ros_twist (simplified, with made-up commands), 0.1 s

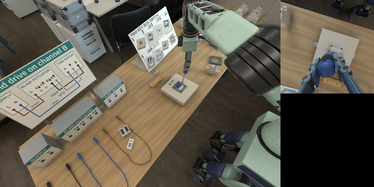R 500 -95 219, -7 -6 -100, -54 84 -1, 31. Base. Camera 284 413 743, 45 -34 -83, -72 -68 -12

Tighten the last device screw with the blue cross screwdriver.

twist: {linear: {x: -0.004, y: -0.001, z: 0.007}, angular: {x: 0.03, y: 0.04, z: 2.14}}
gripper: {position: 0.025}
cmd_vel: {linear: {x: 0.000, y: 0.000}, angular: {z: 0.00}}
